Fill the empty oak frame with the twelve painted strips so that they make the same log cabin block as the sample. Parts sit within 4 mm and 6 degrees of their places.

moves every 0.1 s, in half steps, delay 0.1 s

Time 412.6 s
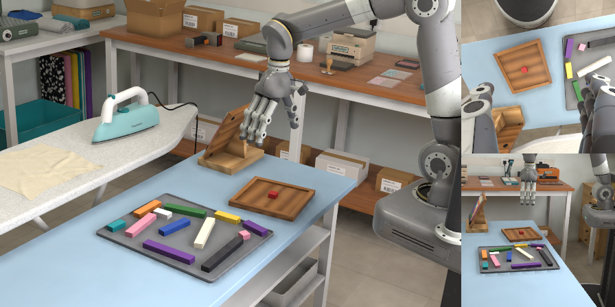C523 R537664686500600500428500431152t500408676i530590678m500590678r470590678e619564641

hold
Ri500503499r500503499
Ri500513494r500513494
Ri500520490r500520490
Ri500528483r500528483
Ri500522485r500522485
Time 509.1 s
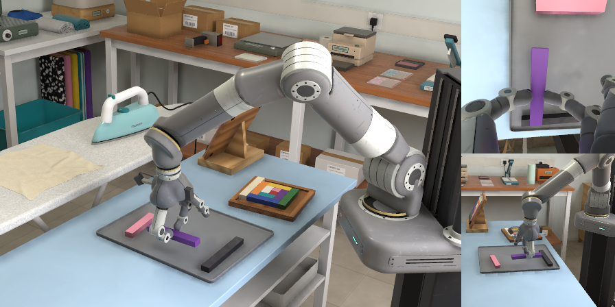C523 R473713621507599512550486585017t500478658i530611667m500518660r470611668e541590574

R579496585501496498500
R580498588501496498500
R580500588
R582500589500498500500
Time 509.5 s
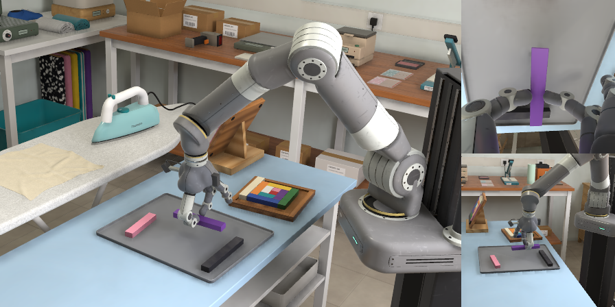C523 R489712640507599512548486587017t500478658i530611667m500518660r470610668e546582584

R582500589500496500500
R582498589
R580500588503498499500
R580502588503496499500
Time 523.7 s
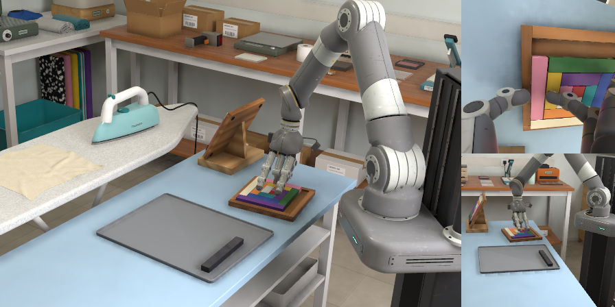C523 R550721719494599488457486411025t500475658i530622660m500523660r470624657e585581666

R485472470500516500500
R473478442498528499500
R461484415498538499500
R455492396500546500500i500504496
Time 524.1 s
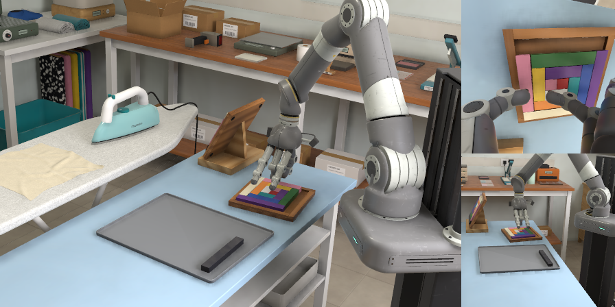C523 R547715712492599488447486417025t500475658i530622659m500523660r470625657e585576659

R451496389500550500500
R451498389500552500500
R450500391500552500500
R450500391498550499500
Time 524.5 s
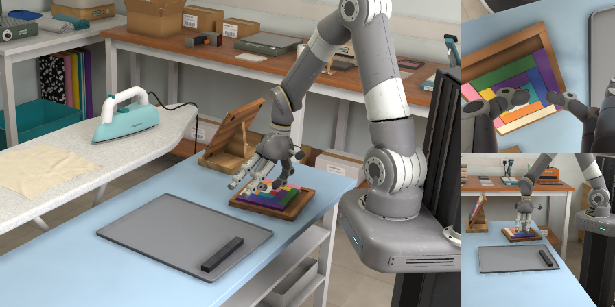C523 R536714688489599492420487442025t500475658i530622659m500523660r470625657e582569644

R449500388497550501500
R450500391499550502500
R456498399500548500500
R458498406498544499500
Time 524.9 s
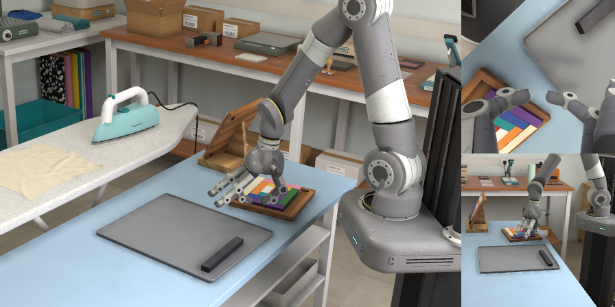C523 R525714664487599497404486477025t500475658i530622659m500523660r470625657e579565630

R458500410497542501500
R460500413499540502500
R461500413500538500500
R463504416500538500500
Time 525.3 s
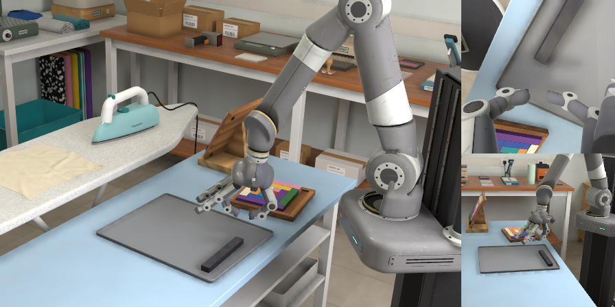C523 R516714644486599502401486509025t500475658i530622659m500523660r470625657e576564620

R462506418499538502500
R462512418499538502500
R463518416500538500500
R471516435500530500500
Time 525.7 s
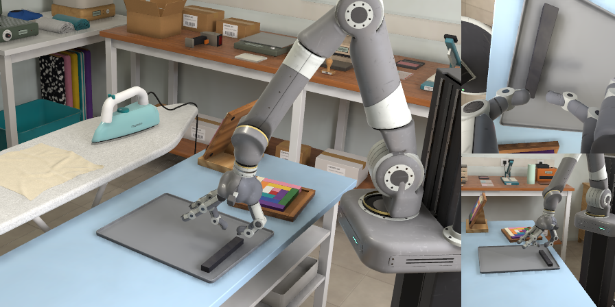C523 R508716626487599506408486537025t500475658i530622659m500523660r470625657e570565610

R485510463499518502500
R494504487497508501500
hold
hold
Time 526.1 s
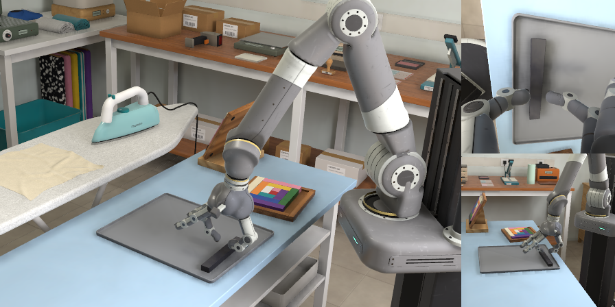C523 R504718616488599507415486552025t500475658i530622659m500523660r470625657e565567604

hold
R500512500
R498524499502498501500
R498526499
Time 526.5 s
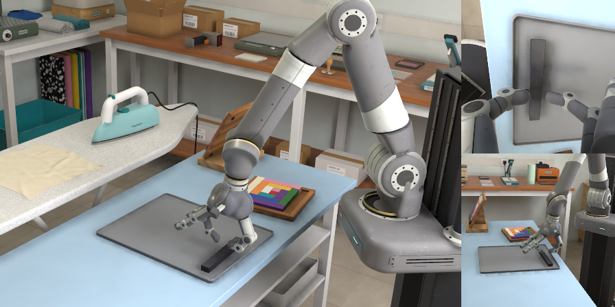C523 R504719616488599507415486551025t500475658i530622659m500523660r470625657e564568604

R500522500
R501516503
R501510503
R500504500
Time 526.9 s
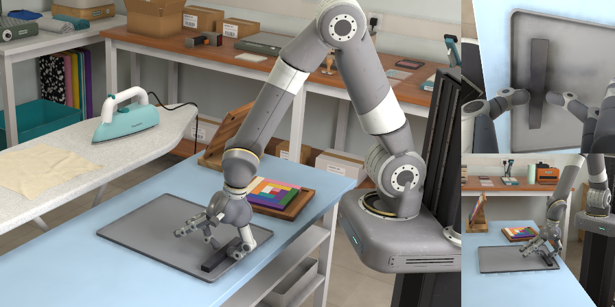C523 R503724617488599508415486551025t500475658i530622659m500523660r470625657e560570603

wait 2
R500500500
Rt500504500i500503497m500496500
Rt500505500m500495500
Rm500495500
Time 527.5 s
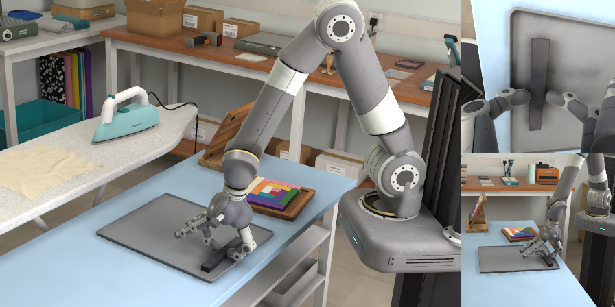C523 R503725617488599508415486551024t500476658i530622660m500522660r470625657e559570603

Rt500504500m500495500
Rt500499500i500503497m500498499r500499500
Rt500500499i500500499m500497498r500496503
Ri500499501r500493506
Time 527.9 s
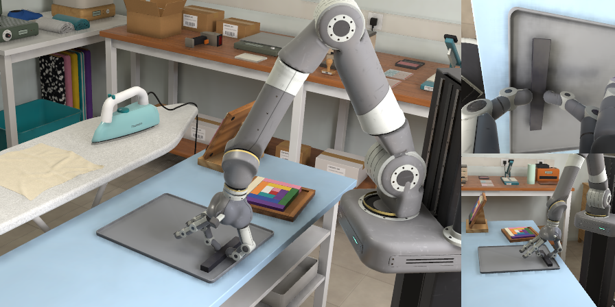C523 R503725617488599508415486551017t500479659i530621660m500519661r470624657e559570603

Rt500502499i500499501m500496498
Ri500499500r500493505
Ri500499501r500494504
Rr500495504
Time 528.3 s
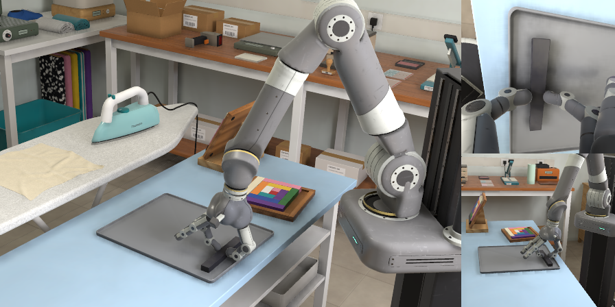C523 R503725617488599508415486551017t500478658i530617663m500518660r470615664e559570603

R500496500i500496503r500496503
R500474500i500499501
R501450503498500499500
R506446508
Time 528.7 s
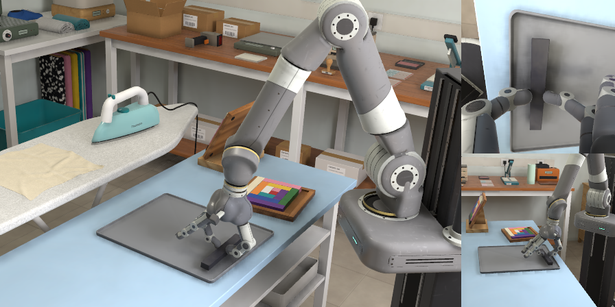C523 R503721617488599508415486551017t500478658i530614666m500518660r470611668e561569603

R515456520500498500500
R533470545
R552480570500498500500
R565490589
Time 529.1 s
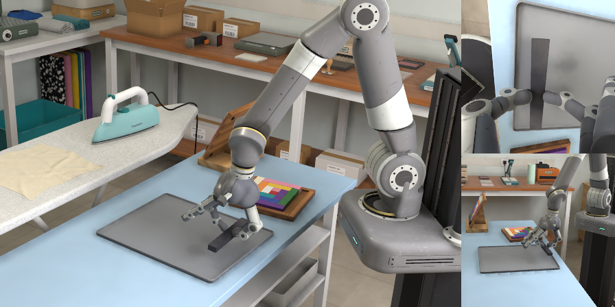C523 R509712624488599507414486550017t500478658i530617664m500518660r470610668e573564607

R569498597500498500500
R573502598501496498500
R575500599501496498500
R573500598
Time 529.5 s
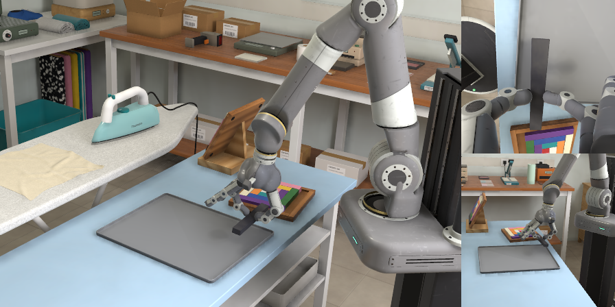C523 R524712645487599506413486547017t500478658i530617664m500518660r470610668e582562613

R572500600501496498500
R572500600
R572502600503496499500
R575506599
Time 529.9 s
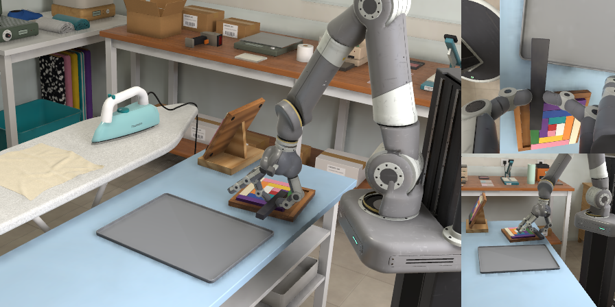C523 R540712667487599505412486545017t500478658i530617664m500518660r470610668e586562620

R573508598503498499500
R566516592501496498500
R560522579
R541518554
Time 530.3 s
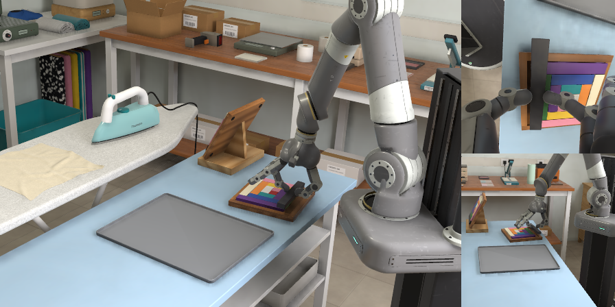C523 R555714687487599505411486543017t500478658i530617664m500518660r470610668e584564630

R520510528502500501500
R507504511
hold
hold
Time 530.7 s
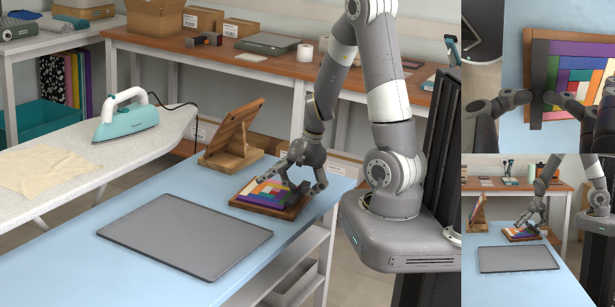C523 R560717693487599506411486543017t500478658i530617664m500518660r470610668e584566637

hold
R501504498503500499500
R501508496
R499512496
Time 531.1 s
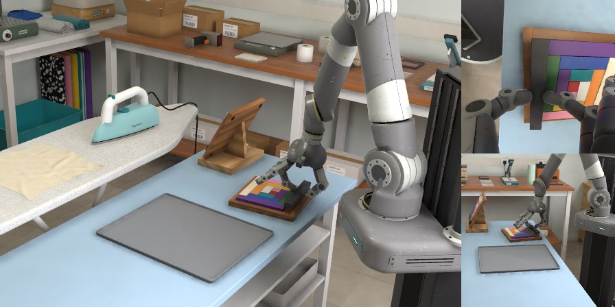C523 R560717693488599507411486543017t500478658i530617664m500518660r470610668e583566636

R498512499
R497508503
R494504504
R495504503
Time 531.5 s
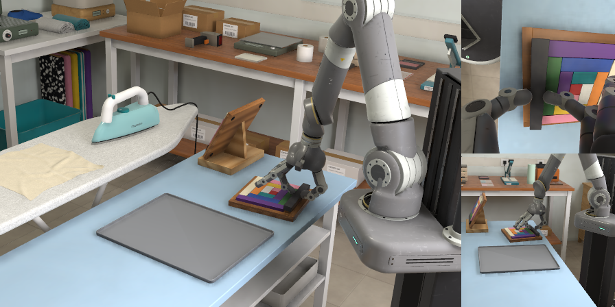C523 R559719693488599507411486542017t500478658i530617664m500518660r470610668e582567638

R498504499
R500504500497498501500
R501504503495498503500
R501502504495500503500
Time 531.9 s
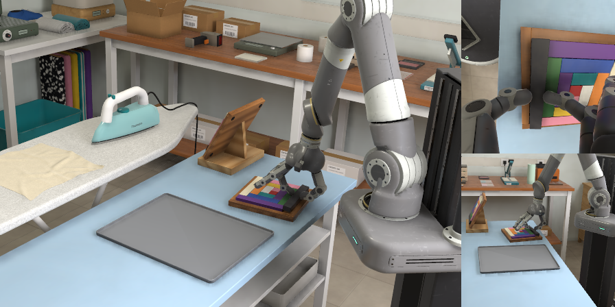C523 R559720693487599505410486542017t500478658i530617664m500518660r470610668e581567640

R501502503
R502504501503500499500
R500506500505500497500
R501504498505500497500
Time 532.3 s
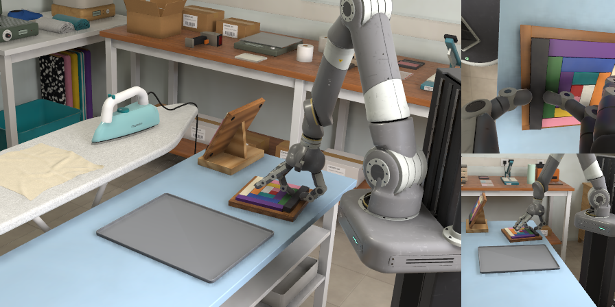C523 R559721694487599505410486542017t500478658i530617664m500518660r470610668e581568641

R503502497
hold
hold
Rm500498499
Rt500501500m500499500
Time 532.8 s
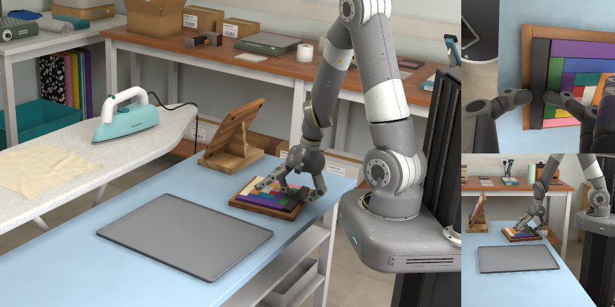C523 R559722693488599507410486542017t500478658i530617664m500518660r470610668e581568641

Rt500499500m500501500
Rt500497500m500502500
Rt500496500m500504500
Rt500497500i500504497m500504500r500506496
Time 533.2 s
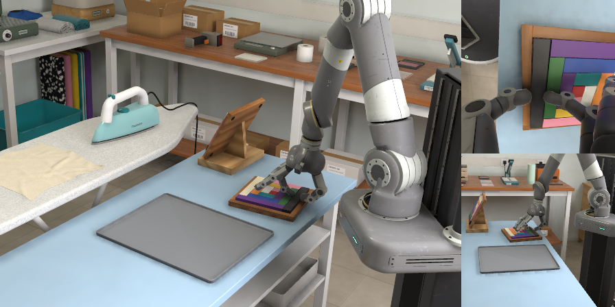C523 R559722693488599507410486542020t500477658i530617664m500519660r470610668e581568641

Ri500506495r500510493
Rr500511492
Ri500505495r500508493
Rr500505496
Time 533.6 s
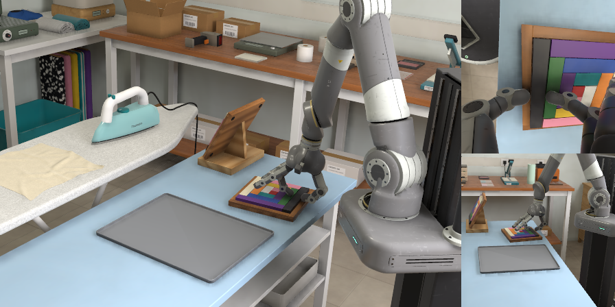C523 R559722693488599507410486542025t500475658i530622660m500523660r470621661e581568641

Ri500503497r500503497
Rr500505496
R500488500
R498434499r500503497
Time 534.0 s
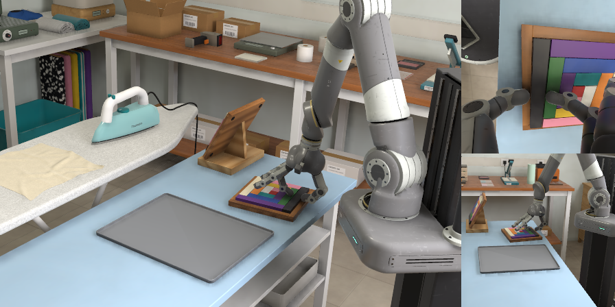C523 R559721693488599507410486542025t500474658i530621661m500523660r470623658e581568641

R498378499i500505496r500501499
R498352499497500501500
R492356506
R483378513i500501499
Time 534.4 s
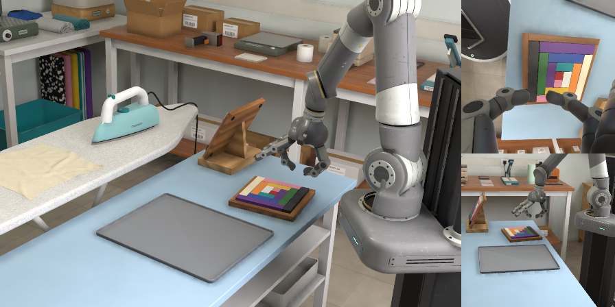C523 R559696693486599507410485542025t500474658i530624657m500523660r470625657e593561624

R472414514499500497500
R465452516
R463482517
R463496517
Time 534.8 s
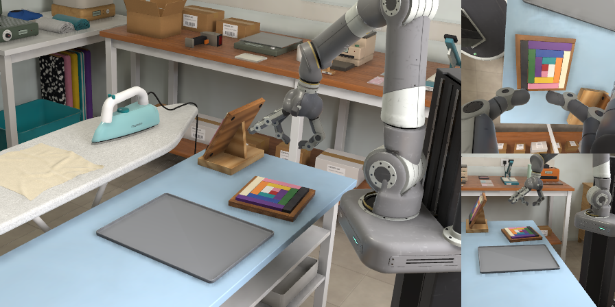C523 R553680696487599506410486542025t500474658i530625657m500523660r470625657e600560616

R463500517
R465500516
R468500515
R475498513
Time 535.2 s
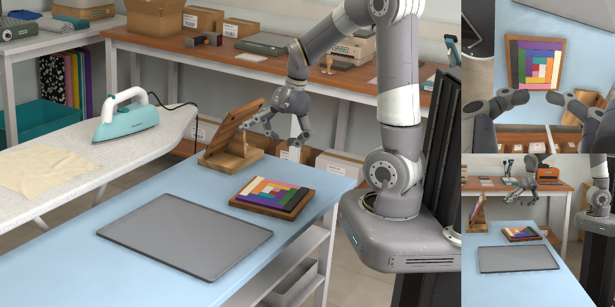C523 R545679700488599506410486542025t500474658i530625657m500523660r470625657e594561620

R485500508
R493500502
hold
hold
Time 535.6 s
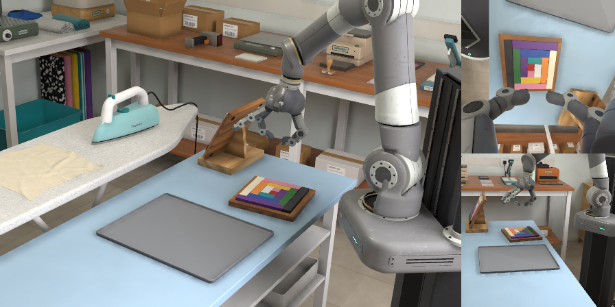C523 R542679701488599506410486542025t500474658i530625657m500523660r470625657e591561622

hold
hold
hold
hold
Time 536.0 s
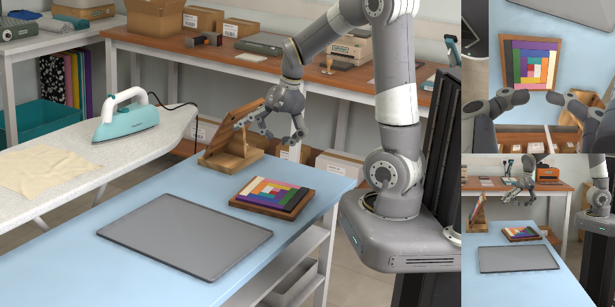C523 R542679701487599506410486542025t500474658i530625657m500523660r470625657e591561622

hold
hold
hold
hold
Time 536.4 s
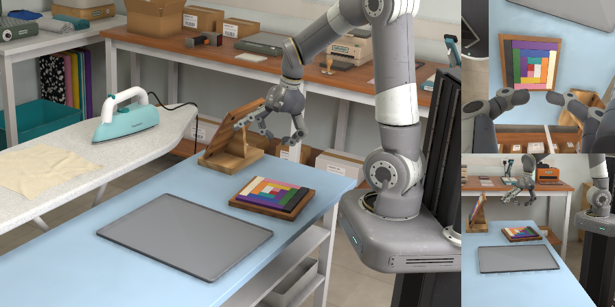C523 R542679701487599506410486542025t500474658i530625657m500523660r470625657e591561622

done
